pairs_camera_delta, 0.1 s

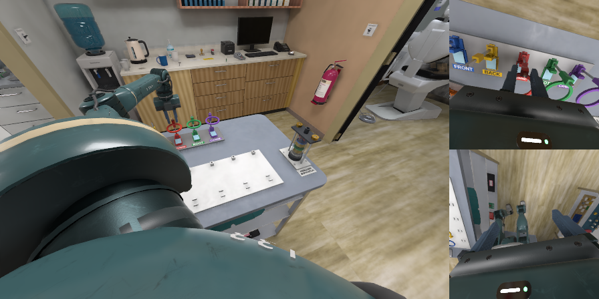R 388 150 113, 0 72 69, 69 50 -52, 110. L -264 -149 760, 1 72 69, 94 -23 24, 27. Base. Head 46 44. Camera 546, 0 -72 -69

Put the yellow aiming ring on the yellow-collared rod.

R: position x=+0 y=+0 z=+0 | L: position x=+0 y=-9 z=-8 | base forward=+0 left=+0 turn_left=+0.0
